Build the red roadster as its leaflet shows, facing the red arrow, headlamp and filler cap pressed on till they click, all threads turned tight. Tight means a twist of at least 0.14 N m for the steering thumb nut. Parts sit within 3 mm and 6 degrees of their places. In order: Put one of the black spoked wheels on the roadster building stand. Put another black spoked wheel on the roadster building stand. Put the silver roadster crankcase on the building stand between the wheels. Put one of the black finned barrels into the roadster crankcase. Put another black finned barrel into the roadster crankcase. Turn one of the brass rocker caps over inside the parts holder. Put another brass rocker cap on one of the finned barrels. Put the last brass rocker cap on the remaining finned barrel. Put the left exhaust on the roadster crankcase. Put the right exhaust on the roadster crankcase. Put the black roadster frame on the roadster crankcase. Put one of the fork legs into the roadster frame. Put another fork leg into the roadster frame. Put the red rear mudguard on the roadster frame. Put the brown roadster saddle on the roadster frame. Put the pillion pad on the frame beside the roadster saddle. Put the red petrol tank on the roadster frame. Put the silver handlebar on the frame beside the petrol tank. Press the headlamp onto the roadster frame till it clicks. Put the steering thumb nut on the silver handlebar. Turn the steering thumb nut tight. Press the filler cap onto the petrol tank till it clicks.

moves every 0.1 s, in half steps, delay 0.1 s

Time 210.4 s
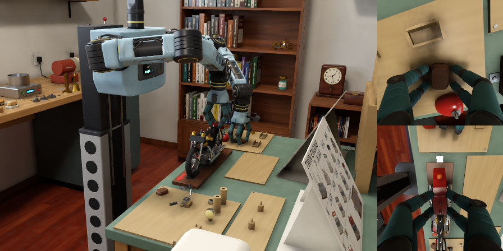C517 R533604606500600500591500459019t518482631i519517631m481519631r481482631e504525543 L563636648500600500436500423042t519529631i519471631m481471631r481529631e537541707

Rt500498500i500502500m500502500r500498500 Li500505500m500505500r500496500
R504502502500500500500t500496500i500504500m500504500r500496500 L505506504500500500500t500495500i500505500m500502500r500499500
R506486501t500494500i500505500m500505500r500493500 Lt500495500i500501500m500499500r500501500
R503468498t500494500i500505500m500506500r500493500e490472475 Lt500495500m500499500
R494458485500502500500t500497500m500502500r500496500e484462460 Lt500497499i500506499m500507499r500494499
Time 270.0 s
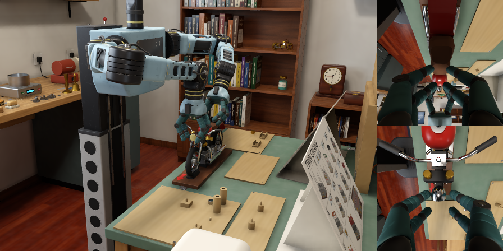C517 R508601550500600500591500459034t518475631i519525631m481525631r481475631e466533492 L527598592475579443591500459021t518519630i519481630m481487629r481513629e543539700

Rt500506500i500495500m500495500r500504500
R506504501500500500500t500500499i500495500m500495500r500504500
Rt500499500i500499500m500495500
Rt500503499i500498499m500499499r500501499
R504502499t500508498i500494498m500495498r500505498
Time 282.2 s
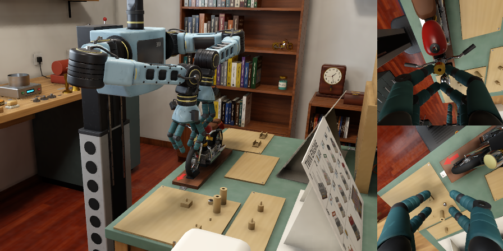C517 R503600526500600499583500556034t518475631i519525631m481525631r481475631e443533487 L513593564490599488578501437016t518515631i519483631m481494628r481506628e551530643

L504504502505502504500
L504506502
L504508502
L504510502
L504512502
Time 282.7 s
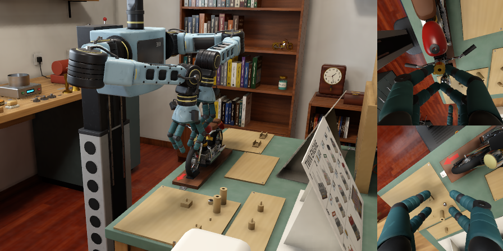C517 R503600526500600499583500556034t518475631i519525631m481525631r481475631e443533487 L514593564488599491577503437016t518515631i519483631m481494628r481506628e551531642

L504514502
L504514502
L502512503
L502510503
hold
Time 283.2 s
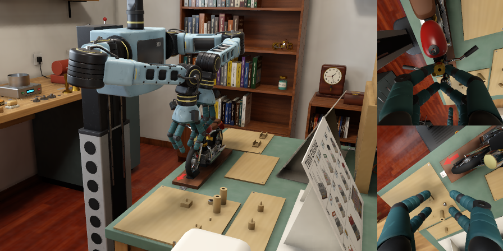C517 R503600526500600499583500556034t518475631i519525631m481525631r481475631e443533487 L514595564488599491577504437016t518515631i519483631m481494628r481506628e551532642

hold
hold
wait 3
Rt500503499i500495499m500496499r500504499 Lt500496499i500507498m500502499r500498499
Rt500509497i500486496m500486496r500514496 Lt500501500i500501500m500501500r500500499
Rt500504499i500493499m500494499r500507499 Lt500502500i500498500m500498500r500502500
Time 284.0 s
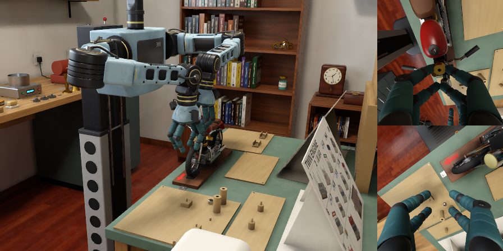C517 R503600526500600499583500556033t518476631i519525631m481525631r481475631e443533487 L513596564488599491577503437016t518515631i519483631m481493628r481506628e551532642

Rt500510497i500485495m500485495r500515495 L504500502t500504500i500496500m500496500r500504500
Rt500496502i500507502m500506502r500494502 L504486502t500510500i500490500m500486502r500513502
R505500504i500508502 L505472504t500515500i500485499m500480502r500520502
R509490513 L510468515495496503500t500511500i500490499m500481502r500519502
R515480529497498499500 L515474529490492507500r500513502
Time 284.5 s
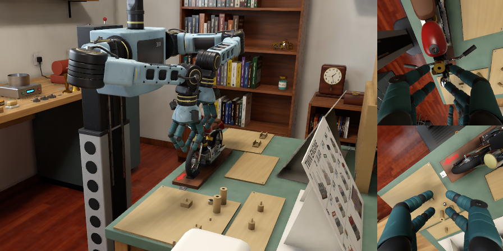C517 R503600526500600499583500556025t518479631i519520630m481519630r481480630e443533487 L514593564488599491577503437040t518528631i519471631m481479630r481521630e551531642

R525470558495496496500 L526486548480488514500i500499500m500493501r500507501
R537466586492494496500e560478510 L534498567474484518500
R548464608491494494500 L542506578468480520500r500502500
R554462621490494492500 L542510583466480521500
R555462625490494492500 L541510584465478519500m500499500
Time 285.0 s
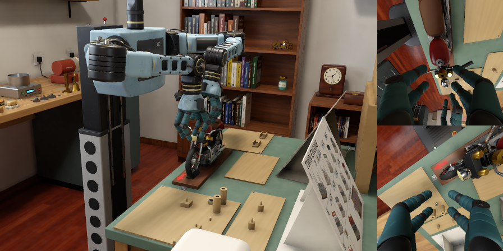C517 R509593539503600495581500558029t518477631i519523631m481522631r481478631e455530489 L519590574481595474583501444046t518531631i519468631m481470631r481530631e554533660

R552462625490494492500 L540510582465480519500
R546468609493494493500 L538510580465480517500
R538478590494496495500 L537512574467480515500
R528498561e536490528 L529524560475484513500
R518516536498498497500 L520534540482490510500
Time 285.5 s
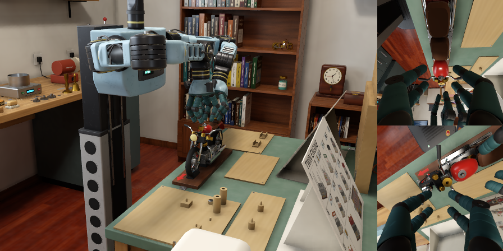C517 R518587561508599489579501561029t518477631i519523631m481522631r481478631e479525501 L525591589476583449590500456046t518531631i519468631m481469631r481531631e547540692

R509520516 L513546523
L508548509
R504508502 L505538504
hold
hold
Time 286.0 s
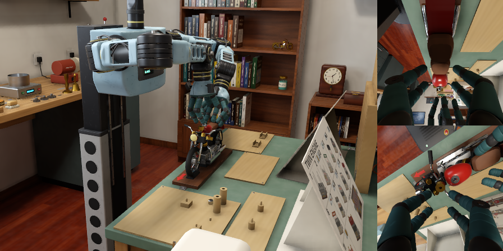C517 R519589564509599488579500561029t518477631i519523631m481522631r481478631e483525505 L527599592475579444591500459046t518531631i519468631m481469631r481531631e542543700

hold
hold
hold
R503516501501500502500 L506502501t500488500i500512500m500512500r500488500
R503530501
R503540501 Lt500492500i500508500m500508500r500492500
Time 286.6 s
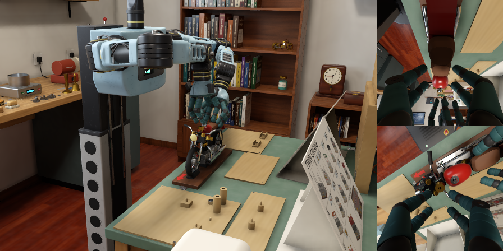C517 R519589564509599488579500561029t518477631i519523631m481522631r481478631e483525505 L527599592475579444591500459042t518529631i519470631m481471631r481529631e542543700

R503540501501500502500 Lt500494498i500512497m500511497r500489497
R504528502 Lt500483493i500528488m500524489r500476489
L504504502t500473486i500541476m500536478r500464478
R504508502 Li500540476m500530481r500471481
L505508504500498500500t500477490i500535481m500519489r500481489
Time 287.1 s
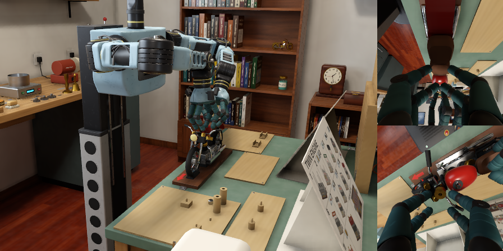C517 R519595564508599489579500561029t518477631i519523631m481522631r481478631e484528505 L527599592475579444591500459022t518518629i519480630m481495625r481505625e542543700

Lt500479492i500530485m500517491r500483491
hold
L507512503498500501500m500518490
Lt501481492i500530486m500517490
Lt501485494i500525490m500512494r500489494
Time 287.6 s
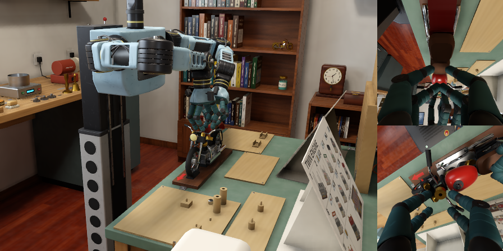C517 R519595564508599489579500561029t518477631i519523631m481522631r481478631e484528505 L527598592476579444592499460018t518517629i519482629m481495626r481505625e542543701

Ri500501501 Lt501489497i500519494m500506498r500494498
Lt500493498i500512496m500501500r500500501
Lt500497500i500506499m500494502r500506502
R507504500 Lt500498500i500504500m500493502r500507502
hold
Ri500502500 L504512502
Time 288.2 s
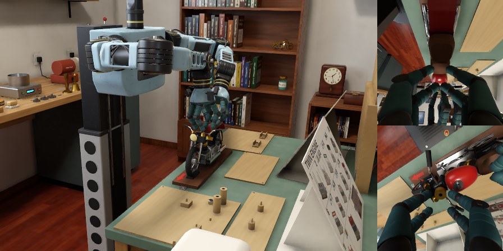C517 R519595564508599489579500561029t518477631i519522631m481522631r481478631e484528505 L527598592475579443592499460020t518518630i519481630m481491627r481510628e542543701

hold
hold
Rt500505500i500495500m500491500r500509500
R506502501500502500500
R506502501500506500500t500505500m500496500r500504500 Li499506499
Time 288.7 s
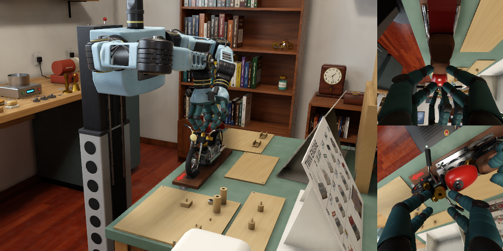C517 R519595564508599489579500561028t518478631i519522631m481521631r481479631e484529505 L527598592475579443592499460021t518518630i519481630m481487628r481513628e542543701

R503502501500516500500t500505500i500495500m500496500r500504500 Li499506499
R496504498500554500500t500505500i500495500 Li499506499
R491504497500598500500t500502499i500497499m500497499r500503499e488500489
R488504496500632500500t500507497i500488496m500490496r500510496e489502491
R486504500500648500500t500513494i500480491m500482492r500518492e489502491 Le512498479
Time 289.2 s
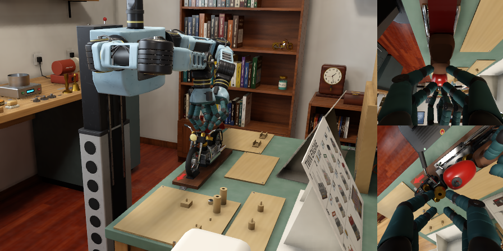C517 R518595563506599488591500542018t518484632i519517632m481514631r481486631e484529505 L527598592475579443592499460021t518518630i519481630m481487628r481513628e542543701

R483502504500654500500t500515494i500478490m500481491r500519491e486504487
R484502509501656502500t500516494i500478490
R486502512501656502500
R489502515501656502500
R492504517498656501500e478508479 Li499505499
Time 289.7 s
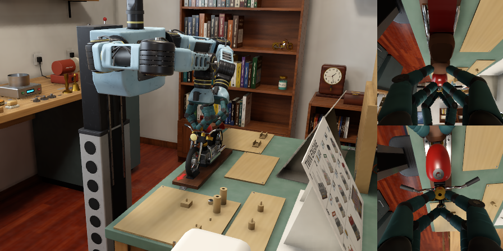C517 R514595564493599489583500444015t518485631i519515631m481506628r481494628e485530505 L527598592476579443592499460021t518518630i519481630m481487628r481513628e542542701

R496504519498650501500e475500478
R501502516498610501500e478498479
R502502511500564500500 Li499505499
Li499505499
Li499504499
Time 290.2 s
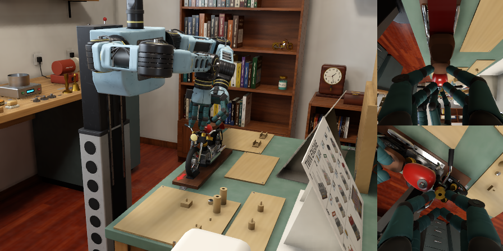C517 R512595567486599499510500401015t518485631i519516631m481506628r481494628e484531505 L527598592476579443592499460021t518519630i519482630m481487628r481513628e542542701

Li499504499
Li499505499
R504502499501494502500t500511496i500483493m500490496r500510496 Li498505499
R507502495501464502500t500504499i500494498m500497499r500503499 L504514502i498505499
R508502490500426500500t500499500i500501500m500501500r500499500 L504516502t501496499i498505499
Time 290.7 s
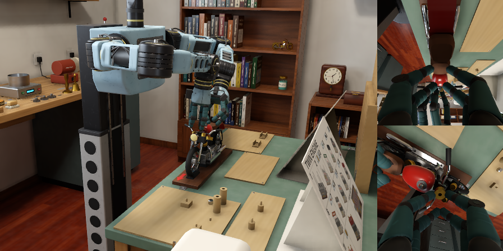C517 R512595567487599499507500400015t518485631i519516631m481506628r481494628e484531504 L527598592476579443592499460021t518519630i519481629m481487628r481513628e542541701

R511502488500394500500t500497500i500503500m500503500r500497500 Li498505499
R513504486500378500500t500495500i500505500m500505500r500495500 Li498505499
R515504487500370500500t500493500i500508500m500512502r500488502e488490489 Li498505500
R518504488498368501500t500493500i500505500m500513502r500488502 Li498505500
R520502491498366501500t500497500m500511502r500489502 Li498505500
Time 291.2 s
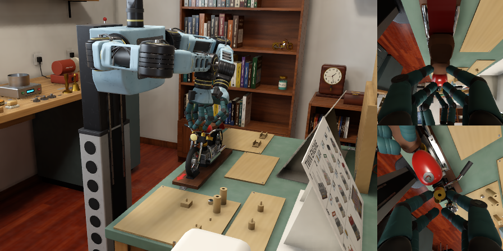C517 R513595564490599492565501424026t518479631i519521631m481511629r481489629e484531505 L527598592476579443592499460021t518518630i519481629m481487628r481513628e542541701

R523502494498366501500 Li498506499
R522502497500368500500t500502500m500504501r500496501 Li498506499
R524504500500368500500e478488481 Li498506499
R524504503500368500500
R522502507500374500500r500499500
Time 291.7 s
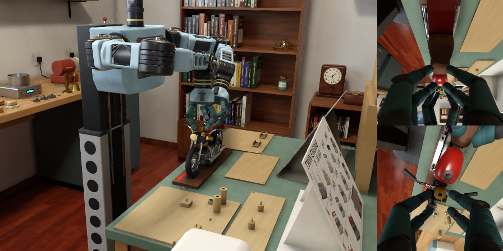C517 R516595563501599487600500505031t518477631i519523631m481522631r481478631e485529505 L527598592476579443591499460021t518518630i519481630m481487628r481513628e542541701

R518502505498406501500
hold
hold
R507504503500494500500
hold
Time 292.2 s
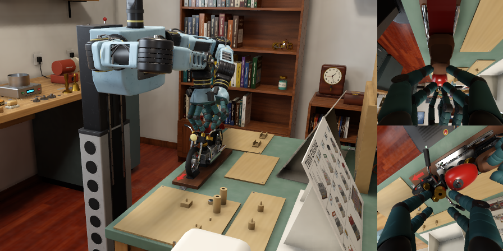C517 R519595563508599489581500559030t518477631i519523631m481523631r481477631e484528505 L527598592476579443592499460021t518518630i519481630m481487628r481513628e542542701

hold
hold
Rt500505500i500491500m500491500r500509500
Ri500490500m500490500r500510500
R503502501500504500500t500505500i500495500m500495500r500504500
R502502499500516500500t500505500i500501500m500496500r500504500
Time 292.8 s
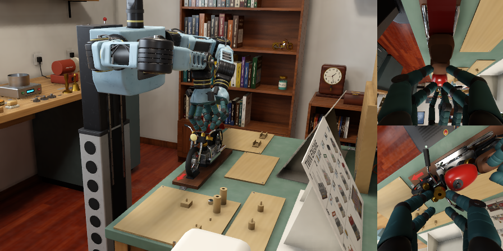C517 R519595564508599489580500560020t518481631i519517631m481516631r481484631e484528505 L527598592476579443592499460021t518518630i519481630m481487628r481513628e542542701

R496502498500554500500t500503499i500496499m500497499r500503499
R492504496501596502500t500506497i500487495m500490496r500511496e489500491
R488504496501630502500t501510496i500479492m500484493r500516493
R486504500501646502500t501513494i500476489m500481491r500519491
R483504504498652501500t500513495m500486493r500513493
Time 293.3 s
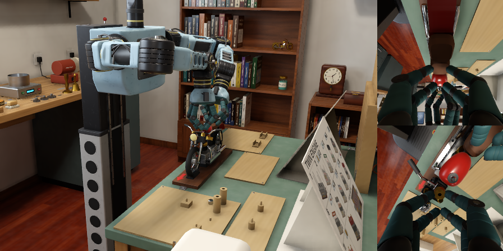C517 R517595563502599487599500513015t518484630i519515631m481506628r481494627e484528505 L527598592476579443591499460021t518518630i519481630m481487628r481513628e542542701

R483504507498654501500t500514495r500513494e484508484
R486502512498654501500e482506481
R489502515500654500500e478506479 Le511506480
R494504519500654500500e475506478
R496504519500646500500 Le511510480
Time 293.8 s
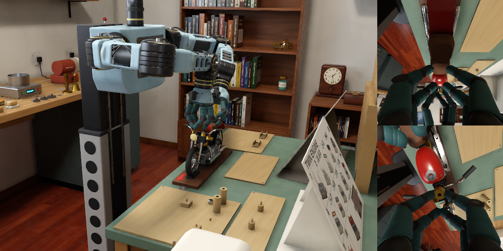C517 R513595565489599492562500421015t518484630i519515631m481506627r481495628e485530505 L527598592476579443591499460021t518518630i519481630m481487628r481513628e542541700

R500502514500608500500e475508478
R504502509e476504480
R503504505501526502500 Le511504478
Rt500512495i500481491m500490495r500509495
Rt500513495i500479490m500488494r500511494
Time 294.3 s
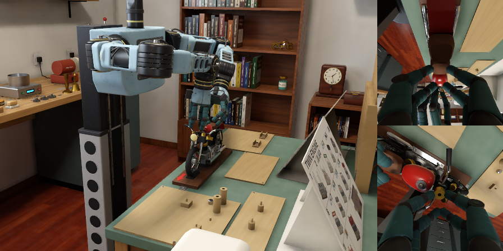C517 R511595567487599499509500400015t518484630i519515631m481506628r481495628e484531504 L527598592476579443592499460021t518518630i519481630m481487628r481513628e542542701

Rt500509497i500485494m500494498r500505498
R506502501500494500500t500505498i500491497m500498499r500501499
R507502495500466500500t500502500i500497499m500499500r500501500
R509502492500432500500t500499500i500501500m500501500r500499500
R511504488500400500500t500497500i500503500m500503500r500498500
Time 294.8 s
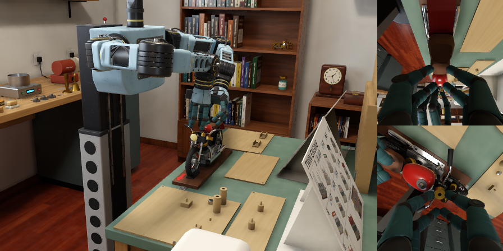C517 R512595566487599498516501401017t518483631i519516631m481507628r481493628e484530504 L527598592476579443591499460021t518518630i519481630m481487628r481513628e542542701

R513504486500382500500t500495500i500505500m500505500r500496500
R515504487498372501500t500493500i500507500m500511502r500488502
R518504488498368501500m500512502r500487502
R520502491498368501500t500499500i500503500m500511502r500489502
R522502492500368500500r500493501e481490484
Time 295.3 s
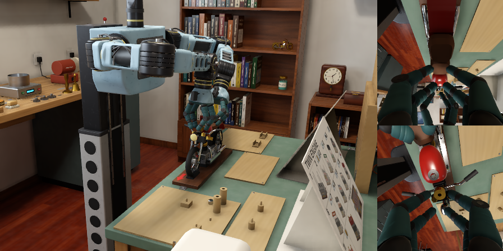C517 R514595564492599489583500444032t518475631i519523631m481517630r481482630e485530505 L527598592476579443591499460021t518518630i519481630m481487628r481513628e542542701

R522502497500368500500m500504501r500496501e480490482
R524504500500366500500e479486483
R522504504500366500500
R522504507500372500500m500501500
R518502505500408500500
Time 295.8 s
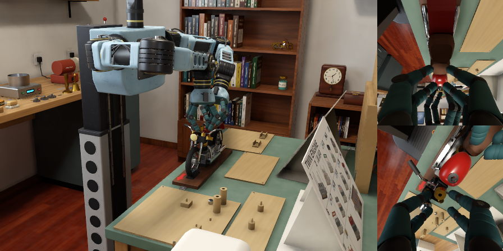C517 R517595563504599487595500530030t518477631i519523631m481522631r481477631e484529505 L527598592476579443592499460021t518518630i519481630m481487628r481513628e542542701

R512502504500446500500
hold
hold
hold
hold
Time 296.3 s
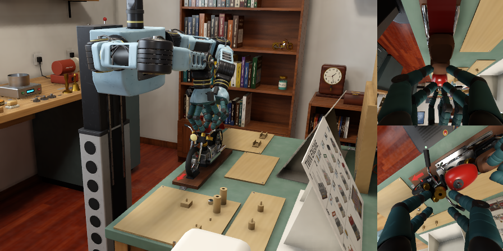C517 R519595564508599489581500559030t518477631i519523631m481523631r481477631e483529505 L527598592476579443592499460021t518518630i519481630m481487628r481513628e542542701

Rt500506500i500494500m500494500r500505500
R506504501498502501500t500510500i500490500m500490500
R506504501498506501500t500505500i500495500m500495500r500505500
R503504501498516501500t501505500i500495500m500495500r500505500
R497504499500554500500t501500500i500500499m500497500r500505500
R492504496500594500500t500502499i500497499m500499499r500501499
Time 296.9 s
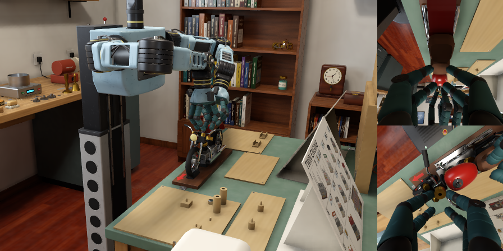C517 R519595563508599488582500557019t518483631i519518632m481516631r481483631e484529505 L527598592476579443592499460021t518518630i519481630m481487628r481513628e542542701

R488504496500628500500t500507497i500489496m500492497r500508497e488504489
R486504500500644500500t500513495i500480492m500484493r500515493e489502491
R483502504500650500500t500516494i500476490m500480491r500520491
R486502507500650500500t500515494i500478490m500485493r500514493
R488502511500652500500t500515494i500478490r500511495
